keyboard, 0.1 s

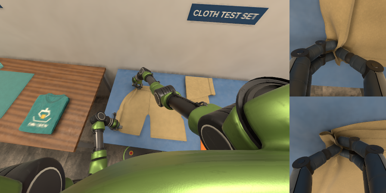R -68 898 577, 0 100 0, 99 0 -12, 0, tips 0 -4 140, 12 8 144, -12 8 144. L -225 899 194, 0 100 0, 99 0 -12, 0, tips 0 4 139, 12 -8 143, -12 -9 144. Base. Head -15 62. Camera 1715, 0 88 47, 100 0 0

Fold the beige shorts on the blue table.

L> d1
